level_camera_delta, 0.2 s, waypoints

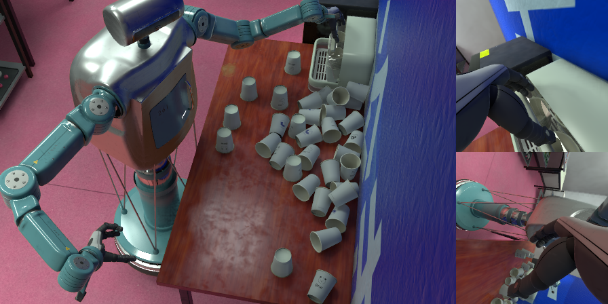R -321 1341 750, 68 64 36, -51 7 86, 84, tips 15 -3 125, 21 96 126, 4 97 126. L 389 1401 1702, 44 89 -9, -30 6 -95, 80, tips 15 1 125, 21 -94 125, 4 -94 125. Base. Camera 1614, -2 78 62, 100 3 0

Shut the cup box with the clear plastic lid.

R500500500500501501499t500500500i500500500m500500500 L486510503500500500501t500501500i500500500m500501500 B500500500
